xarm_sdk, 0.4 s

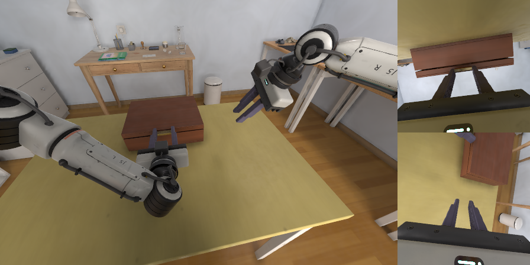R 571 -138 140, 34 35 -87, 90 16 41, 28. L 544 120 87, 97 19 -18, -19 98 0, 50. Base. Head 0 42. Camera 154 0 434, 74 0 -67, 0 -100 0
right.set_servo_cartesian([571.0, -137.5, 140.3, 154.8, -15.0, 107.0])
right.set_gripper_position(184)
left.set_servo_cartesian([544.0, 120.3, 87.3, 179.6, 79.6, -169.5])
left.set_gripper_position(331)
base.move(0.0, 0.0, 0.0)
head.move(0.0, 41.9)

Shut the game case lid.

right.set_servo_cartesian([570.9, -137.5, 140.5, 154.8, -15.0, 107.0])
left.set_servo_cartesian([543.8, 120.3, 82.3, 179.6, 79.7, -169.5])
left.set_gripper_position(263)
base.move(0.0, 0.1, 0.0)
